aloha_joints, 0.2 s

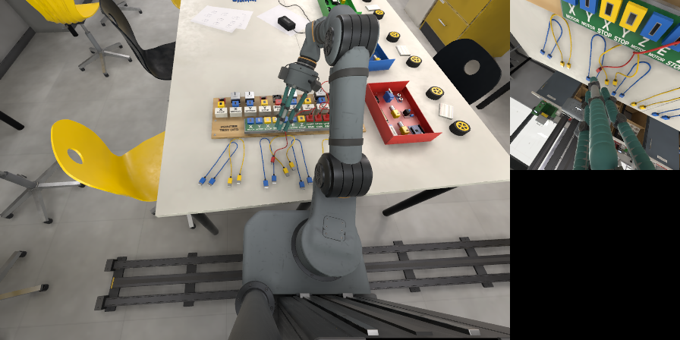R joints 15 -17 45 80 -17 114 -103, 477 73 120, -59 33 -74, 65 -35 -67, 25. Torso joints 635. Base. Head 0 63. Camera 3 168 699, 45 0 -89, 0 -100 0
[0.260, -0.295, 0.783, 1.393, -0.295, 1.988, -1.791, 0.19, 0.635, 0.000, 0.000, 0.000, -0.001, 1.101]

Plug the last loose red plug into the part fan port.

[0.237, -0.290, 0.955, 1.282, -0.369, 2.108, -1.932, 0.19, 0.635, 0.000, 0.000, 0.000, -0.001, 1.101]
